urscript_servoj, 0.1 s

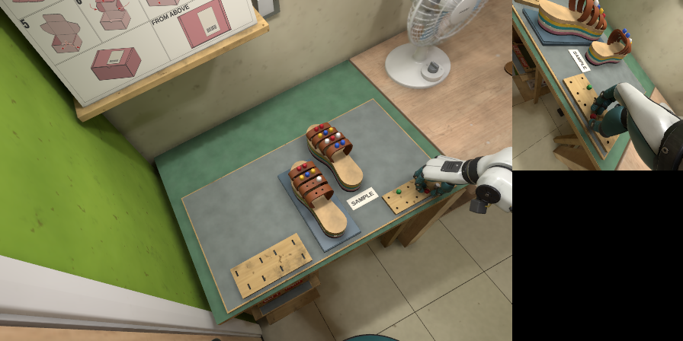R joints -2 52 96 62 -56 -17, 438 -456 40, 0 1 -100, 95 32 0, 15, tips 15 32 125, 24 62 126, 6 61 126, -10 41 66, -22 40 59. Torso joints 451. Base. Camera 338 22 896, 47 -16 -87, -58 -79 -17
servoj([-0.0288, 0.8998, 1.6721, 1.0787, -0.9805, -0.2962])
rq_move(215)
set_thumb([0.015, 0.032, 0.125])
set_index([0.024, 0.062, 0.126])
set_middle([0.006, 0.061, 0.126])
set_ring([-0.010, 0.041, 0.066])
set_little([-0.022, 0.040, 0.059])
set_torso([0.451])
set_base([0.000, 0.000, 0.0000])

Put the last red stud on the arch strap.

servoj([-0.0259, 0.8836, 1.6651, 1.0631, -0.9827, -0.3038])
rq_move(239)
set_thumb([0.015, 0.037, 0.125])
set_index([0.023, 0.056, 0.125])
set_middle([0.006, 0.056, 0.126])
set_ring([-0.010, 0.040, 0.065])
set_base([0.000, 0.000, -0.0004])
